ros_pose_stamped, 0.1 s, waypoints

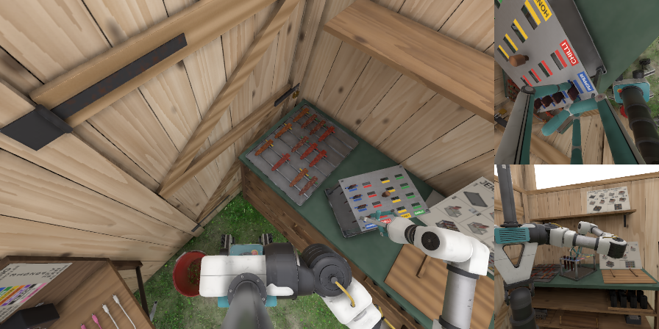R 187 -487 185, 37 8 -93, -65 74 -19, 46, tips 0 -21 200, -38 -22 122, -20 12 200. Base. Camera 46 -11 1034, 42 0 -91, -1 -100 -1
pose: {position: {x: 0.1874, y: -0.4868, z: 0.1850}, orientation: {x: -0.361, y: 0.912, z: -0.029, w: 0.190}}
gripper: {position: 0.0457}
thumb: {thumb_x: 0.0000, thumb_y: -0.0208, thumb_z: 0.1996}
index: {index_x: -0.0378, index_y: -0.0223, index_z: 0.1218}
middle: {middle_x: -0.0199, middle_y: 0.0116, middle_z: 0.2000}
base: {forward: 0.0000, left: 0.0000, turn_left: 0.000}

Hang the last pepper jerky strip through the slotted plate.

pose: {position: {x: 0.1886, y: -0.4908, z: 0.1850}, orientation: {x: -0.373, y: 0.908, z: -0.026, w: 0.191}}
gripper: {position: 0.0438}
thumb: {thumb_x: 0.0000, thumb_y: -0.0189, thumb_z: 0.1992}
index: {index_x: -0.0376, index_y: -0.0223, index_z: 0.1216}
middle: {middle_x: -0.0187, middle_y: 0.0109, middle_z: 0.1998}
base: {forward: 0.0003, left: -0.0004, turn_left: 0.001}
